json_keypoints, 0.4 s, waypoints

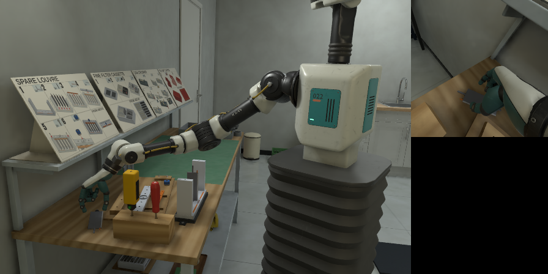R 461 -623 70, 13 20 -97, 82 -57 -1, 33, tips 15 14 124, 15 80 126, 6 44 74, -10 40 66, -21 39 59. Base. Camera 980 331 580, -74 -64 -23, -66 75 2
{"arm": {"points": [444.6, -647.4, 186.4, 438.9, -608.0, 70.1, 482.3, -638.4, 69.7], "thumb": [14.9, 13.6, 124.3], "index": [14.9, 79.6, 125.6], "middle": [6.3, 43.6, 74.5], "ring": [-10.2, 40.0, 65.9], "little": [-21.5, 39.1, 59.4]}, "base": [0.0, 0.0, 0.000]}

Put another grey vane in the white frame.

{"arm": {"points": [441.1, -653.1, 170.7, 433.9, -617.7, 53.3, 477.6, -647.3, 53.5], "thumb": [15.4, 13.8, 124.2], "index": [15.0, 79.5, 125.5], "middle": [6.3, 43.5, 74.5], "ring": [-10.3, 40.0, 65.3], "little": [-20.9, 39.3, 59.1]}, "base": [0.0, 0.1, 0.001]}
